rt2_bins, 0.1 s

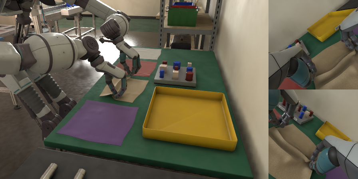R 554 -199 820, 0 -1 -100, 99 14 0, 0, tips 23 55 151, 29 76 153, 3 63 154. L 569 -2 846, -1 -1 -100, -99 14 0, 0, tips 21 -57 148, 30 -72 155, 6 -72 154. Base. Camera 840 -1034 1303, -20 86 -47, 97 23 0

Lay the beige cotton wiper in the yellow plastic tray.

0 128 128 128 128 128 128 255 128 128 128 128 128 128 128 128 128 128 127 128 128 128 128 242 129 143 133 128 124 128 128 124 128 128 128 128
